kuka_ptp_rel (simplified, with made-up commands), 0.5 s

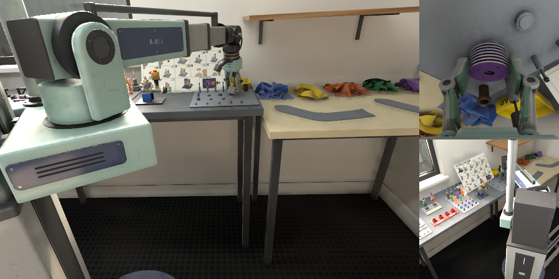R joints -33 88 108 108 2 -79 11, 648 391 889, 13 12 -98, -36 93 7, 51. Torso joints 642. Base. Camera 68 -543 1161, 39 81 -44, 89 -45 -5

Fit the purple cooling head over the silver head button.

PTP_REL {A1 -6.40, A2 3.67, A3 -18.7, A4 -18.7, A5 -5.16, A6 -3.52, A7 15.78}
GRIP(41.3)
